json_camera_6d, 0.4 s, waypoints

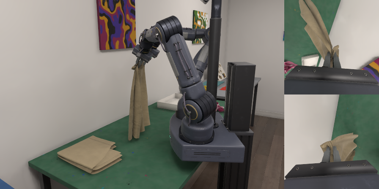R 8 -211 1454, -46 77 45, 82 56 -11, 9. L -25 -181 1353, -29 59 75, -82 -56 12, 7. Base. Camera 1416, -2 -97 -24
{"right": {"position": [0.008, -0.211, 1.454], "rotation": [0.341, -0.322, 0.884, 0.822, 0.557, -0.114], "gripper": 0.009}, "left": {"position": [-0.025, -0.181, 1.353], "rotation": [-0.487, 0.583, -0.650, -0.823, -0.555, 0.119], "gripper": 0.007}, "base": [0.000, 0.000, 0.000]}

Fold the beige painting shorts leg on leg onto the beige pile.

{"right": {"position": [-0.022, -0.215, 1.433], "rotation": [0.194, -0.321, 0.927, 0.840, 0.543, 0.012], "gripper": 0.006}, "left": {"position": [-0.041, -0.191, 1.330], "rotation": [-0.373, 0.587, -0.718, -0.839, -0.543, -0.008], "gripper": 0.006}, "base": [-0.001, -0.001, 0.000]}
